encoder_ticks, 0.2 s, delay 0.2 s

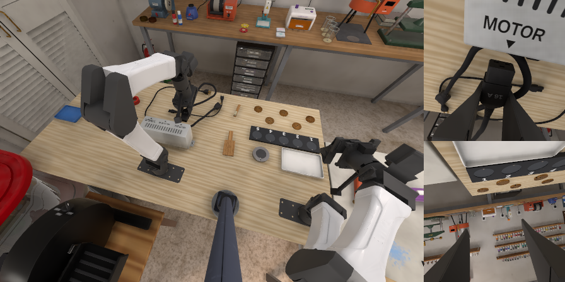R joints -31 -59 152 31 52 -24, 279 -326 128, 87 19 -45, -22 98 -2, 75. L joints 7 -7 115 59 93 11, 308 270 99, 22 2 -97, -7 100 1, 32. Camera -96 20 629, 49 15 -86, 30 -95 0
1697,1382,3782,2399,2645,1773,75,2127,1967,3360,2721,3104,2171,32

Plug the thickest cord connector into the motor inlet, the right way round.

1697,1382,3782,2399,2645,1773,75,2115,2044,3382,2699,3085,2160,22
